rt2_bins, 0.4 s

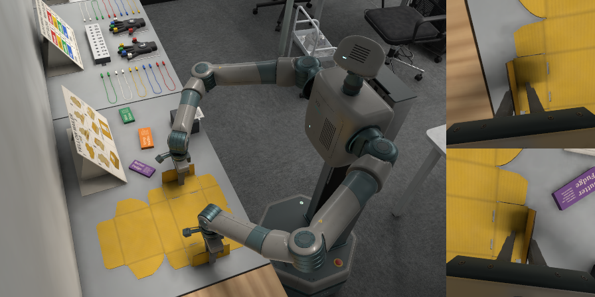R 646 -188 18, 0 -5 -100, 0 -100 5, 28. L 647 194 17, 0 4 -100, 1 -100 -4, 27. Base. Camera 916 844 1427, -27 -60 -75, -93 37 4

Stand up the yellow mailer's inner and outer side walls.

0 109 129 128 125 127 128 200 109 128 128 131 128 128 202 128 128 128
